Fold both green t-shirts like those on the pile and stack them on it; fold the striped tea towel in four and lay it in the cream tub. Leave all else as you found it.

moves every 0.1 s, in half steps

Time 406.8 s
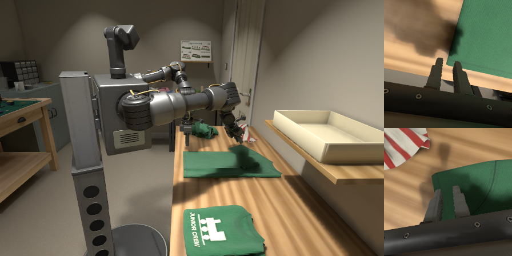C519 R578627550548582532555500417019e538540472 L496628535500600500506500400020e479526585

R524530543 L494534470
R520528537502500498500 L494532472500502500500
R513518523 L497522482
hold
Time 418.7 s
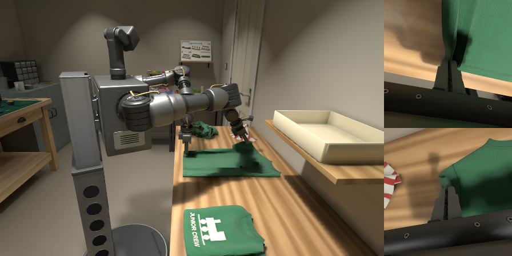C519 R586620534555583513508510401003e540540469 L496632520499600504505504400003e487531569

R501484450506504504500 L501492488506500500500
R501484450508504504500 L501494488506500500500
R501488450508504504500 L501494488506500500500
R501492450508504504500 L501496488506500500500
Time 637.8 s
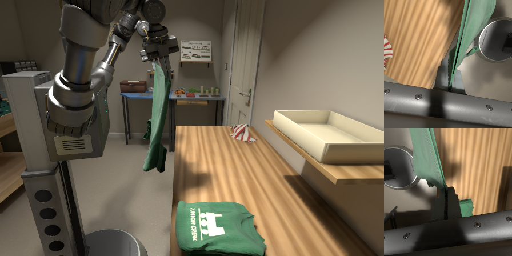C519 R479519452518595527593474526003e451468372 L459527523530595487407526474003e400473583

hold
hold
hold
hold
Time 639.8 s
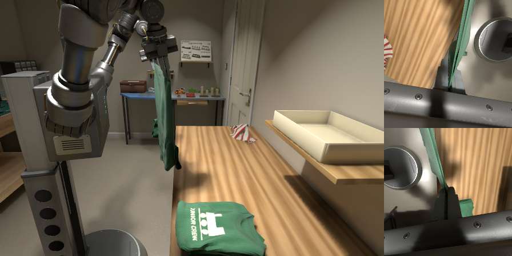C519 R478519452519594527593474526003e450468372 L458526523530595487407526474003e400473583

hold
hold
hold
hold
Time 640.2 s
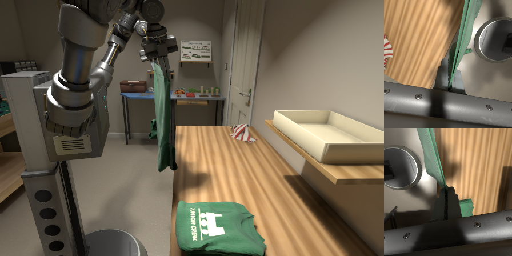C519 R478519452519594527593474526003e450468372 L458526523530595487407526474003e400473583

hold
hold
hold
hold
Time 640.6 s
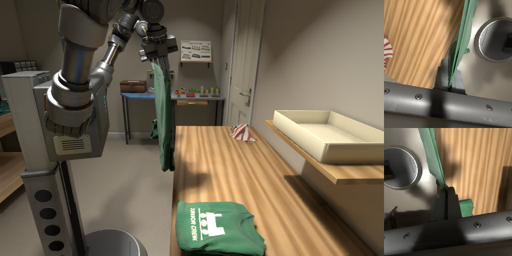C519 R478519452519594527593474526003e450468372 L458526523530595487407526474003e400473583

hold
hold
hold
hold
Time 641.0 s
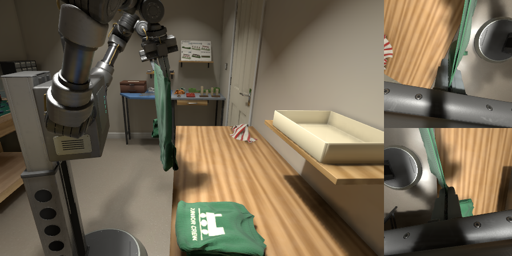C519 R478519452519594527593474526003e450468372 L458526523530595487407526474003e400473583

hold
hold
hold
hold
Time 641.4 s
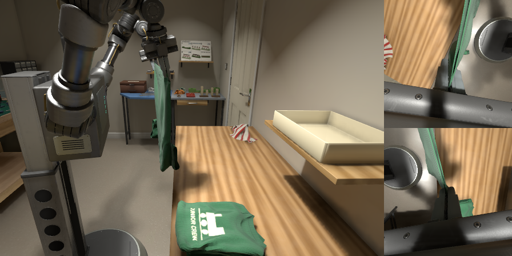C519 R478519452519594527593474526003e450468372 L458526523530595487407526474003e400473583

hold
hold
hold
hold
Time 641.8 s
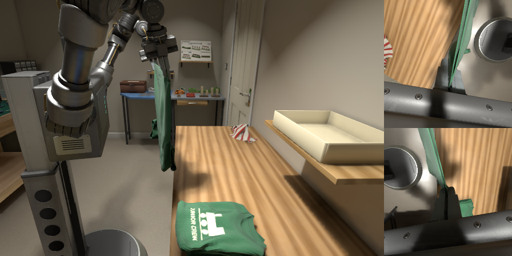C519 R478519452519594527593474526003e450468372 L458526523530595487407526474003e400473583

hold
hold
hold
hold
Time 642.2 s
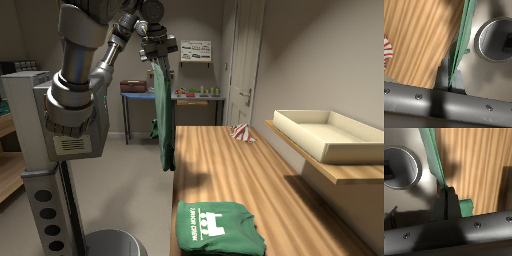C519 R478519452519594527593474526003e450468372 L458526523530595487407526474003e400473583

hold
hold
R500528500 L500528500500500502500
R500556500498500502500 L502558500
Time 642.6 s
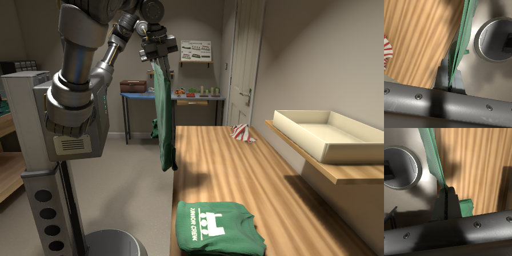C519 R478520452519594527593474526003e451469372 L458527523530595487407526474003e401473583

R502576500496502504500 L506578502502500504500
R506578500 L510580503502500504500
R504578500498502504500 L508578504502500504500
R502576500498500504500 L506578502500500504500
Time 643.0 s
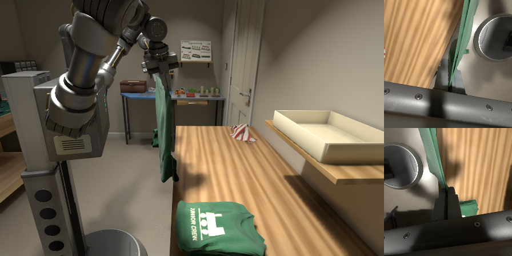C519 R479534452517595525594476526003e459474371 L460542524527595488406524474003e408479586

R502576500e534522508 L506576502500500504500e535526510
R506576502496500502500 L510578505500498504500e536526506
R508576502496502502500 L512578505502498504500
R510576503496502502500 L512578505502500504500
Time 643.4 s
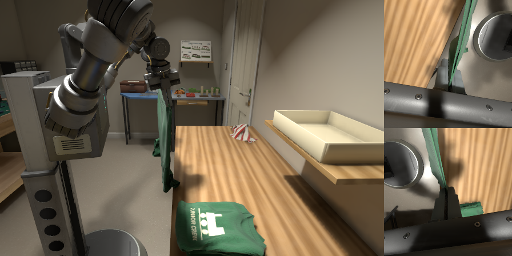C519 R479547453516596523594478526003e465478374 L461555524525596488406522474003e415484587

R512576503498502504500 L514576505502500504500
R516576503498500504500 L516574505502500504500
R518574505496500502500 L518574507
R522576505496500502500e540530528 L520574507502500502500
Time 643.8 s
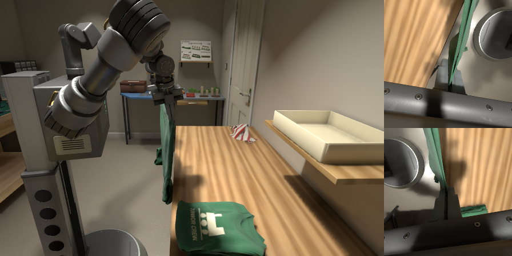C519 R482563453514597520595481526003e474484378 L464571525522597490405519474003e424491588

R524574505496500502500 L522574509502500504500
R526572507 L524572509e540540494
R528570508496502500500 L526572509504500502500
R532570506496502498500 L530570510
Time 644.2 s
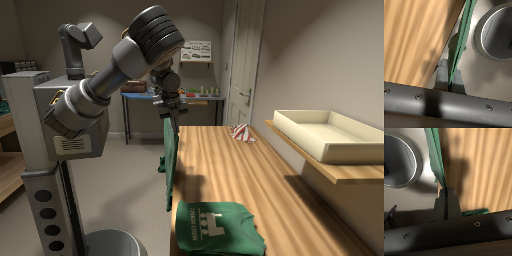C519 R487577455513598518595483526003e481491383 L469585527520598491405517474003e432499587

R536568508496502496500 L533568510504500498500
R537566510496500494500 L539566512504498496500
R541564510 L541564514
R543564510496500494500e528538532 L545562515504500496500
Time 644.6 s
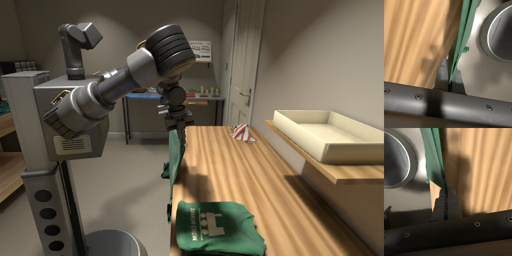C519 R494590456515598515594481527003e488499389 L476598529521597494405519474003e439508586

R547560511496502494500e526536534 L547558515504500496500
R549556513496502494500e522532535 L549556515504500494500
R553552513496502494500e524540529 L553552517
R555550515496502492500e522540531 L557550517502500494500
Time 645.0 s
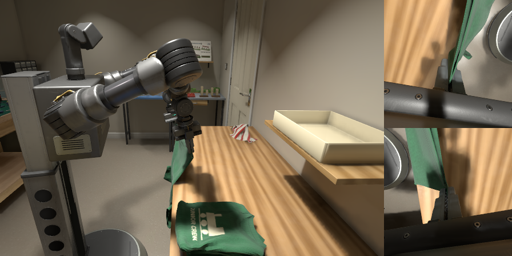C519 R504601459519597513594478526003e493506395 L485609532524597496406522474003e445517585

R559548515496502492500e520538533 L561546517504500494500
R557542515496502492500 L559542517504500494500
R542528508 L541528512
hold
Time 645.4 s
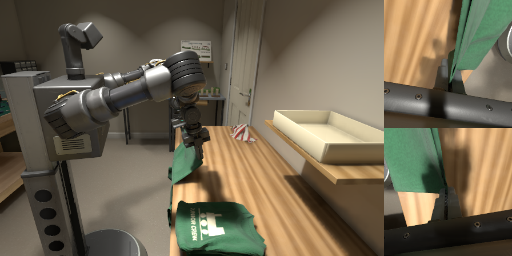C519 R513608461523597510593475526003e496512401 L495616535526597498407525474003e448524583

R502500500 L502500500500500498500
hold
hold
hold
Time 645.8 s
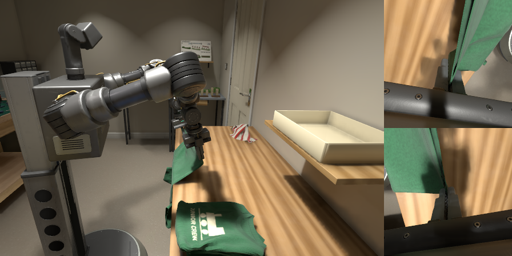C519 R514609461524597510593474526003e496512401 L496617535527596498407526474003e448524583

hold
R502500502 L502500500
hold
hold
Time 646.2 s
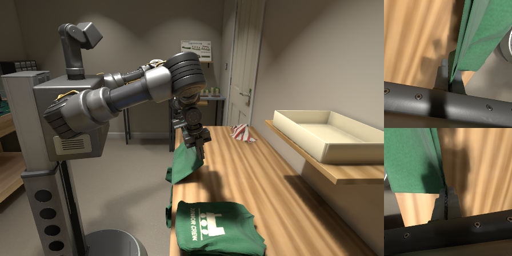C519 R514609462524597510593475526003e496512401 L496617535527596498407526474003e449524583

hold
hold
hold
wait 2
B503500500
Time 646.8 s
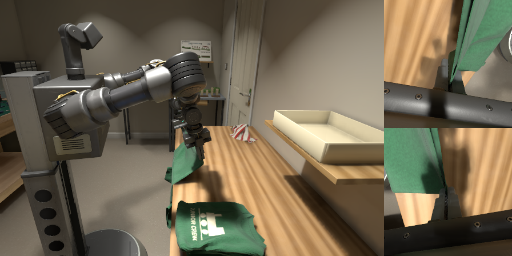C519 R514609462524597510593475526003e496512401 L496617535527596498407526474003e449524583

B512500500
B526500500
R506504500500500500500 B540500500
B552500500
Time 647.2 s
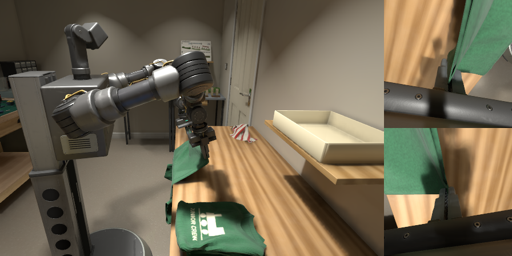C519 R520608463524596510593474526003e505512403 L502616537527596499407526474003e457524585

B561500499
B565500499
B566500499
B562500500
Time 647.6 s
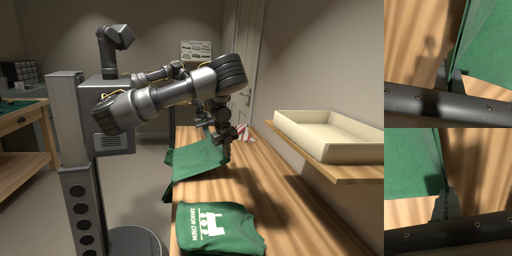C519 R548609471524597510593474526003e530512410 L530617544527596498407525475003e482524592

B558500500
B549500500
B537500499
B523500499
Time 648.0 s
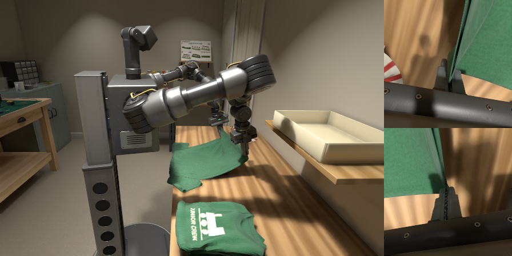C519 R569610476523597510593475525003e550512415 L551618550526596498407525475003e502524598

L492496498500500498500
hold
L494496500
hold
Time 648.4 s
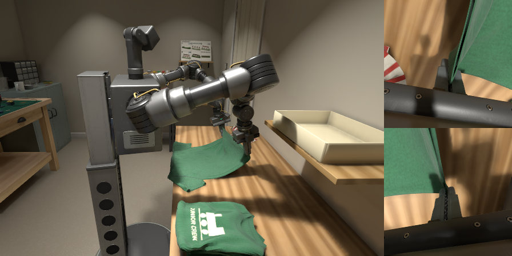C519 R570609476524597510593474525003e552512416 L552617550527596498407526475003e505524598

hold
hold
hold
hold
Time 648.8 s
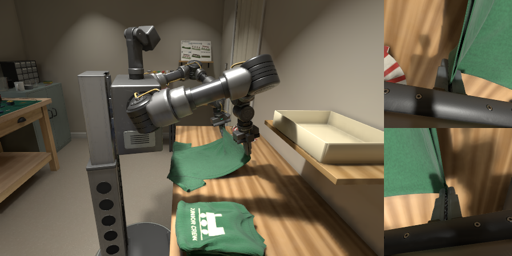C519 R570609476524597510593474525003e552512416 L552617550527596498407526475003e505524598

hold
hold
hold
hold
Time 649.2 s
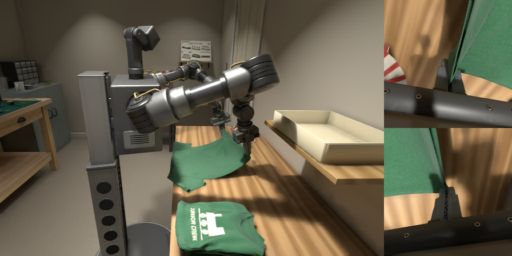C519 R570609476524597510593474525003e552512416 L552617550527596498407526475003e504524598

hold
hold
hold
hold
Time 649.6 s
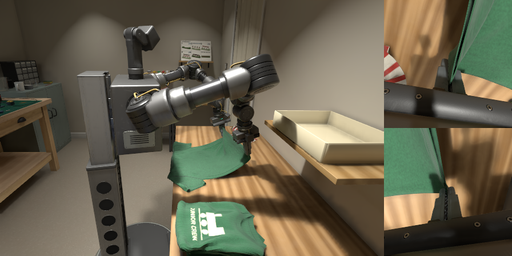C519 R570609476524597510593474525003e552512416 L552617550527596498407526475003e504524598

R518508503496504494500 L516506503500502500500
R536514506491506489500 L532512506498502502500
R547520511487510485500 L542518508498504504500
R551520511487510483500 L543520510
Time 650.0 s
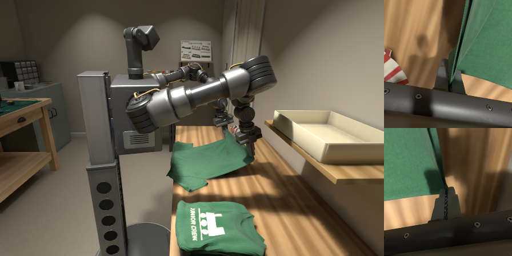C519 R576612477530595504593470523003e552514421 L558619551525597497406524476003e506526597

R549522511487510483500 L543518510498504502500
R548520507487508483500 L544516508498504502500
R548518509487508483500 L544514506
R547520511487510483500 L544516506500504502500
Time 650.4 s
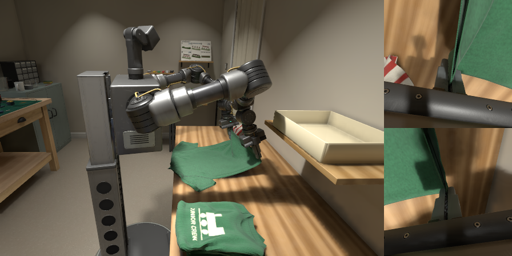C519 R586616479540591494590462521003e553517433 L566623553524597495405522478003e508530595

R547520511487510483500 L542518508498504502500
R545518511489510485500 L540516508498504502500
R530510506493506490500 L528510506
R514504503
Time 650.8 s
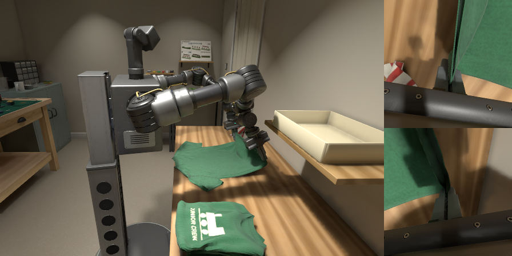C519 R593619481546587486588456518003e552522443 L573626554522597494404521479003e511533591

hold
hold
hold
hold
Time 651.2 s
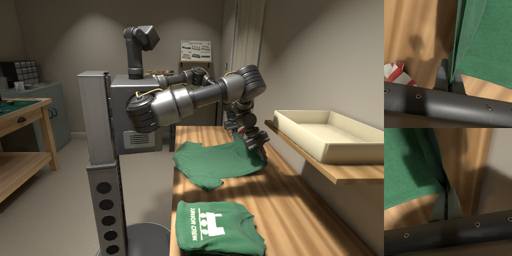C519 R593619481547587486588456518003e552522443 L572625554523597494404521479003e511533591

hold
hold
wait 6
R502502500 L500500500
R512510501498502498500 L508506502500502502500
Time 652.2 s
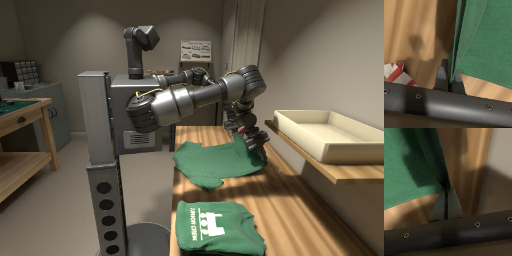C519 R593619481547587486588456518003e552522443 L572625554523597494404521479003e511533591

R522522503496502498500 L518514503498502504500
R530528504496504496500e507546516 L524520503498504504500
R530530506496504496500 L526520505498502504500
R530530504496504496500 L526518505498504504500
